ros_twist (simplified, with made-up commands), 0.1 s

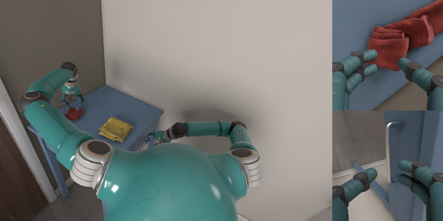R 424 35 781, 30 49 -82, 43 70 57, 30, tips 0 -24 146, 12 23 146, -12 23 147. L 599 489 872, 2 8 -100, -15 99 7, 29, tips 0 24 145, 12 -22 147, -12 -23 146. Base. Camera -223 123 1530, 78 -16 -60, -8 -98 16

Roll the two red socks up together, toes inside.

right_twist: {linear: {x: 0.000, y: 0.000, z: 0.000}, angular: {x: 0.00, y: 0.00, z: 0.00}}
right_gripper: {position: 0.030}
right_thumb: {thumb_x: 0.000, thumb_y: 0.000, thumb_z: 0.000}
right_index: {index_x: 0.000, index_y: 0.000, index_z: 0.000}
right_middle: {middle_x: 0.000, middle_y: 0.000, middle_z: 0.000}
left_twist: {linear: {x: 0.011, y: -0.067, z: 0.027}, angular: {x: 0.62, y: 0.18, z: 0.08}}
left_gripper: {position: 0.030}
left_thumb: {thumb_x: 0.000, thumb_y: 0.000, thumb_z: 0.000}
left_index: {index_x: 0.000, index_y: 0.000, index_z: 0.000}
left_middle: {middle_x: 0.000, middle_y: 0.000, middle_z: 0.000}
cmd_vel: {linear: {x: 0.000, y: 0.000}, angular: {z: 0.00}}
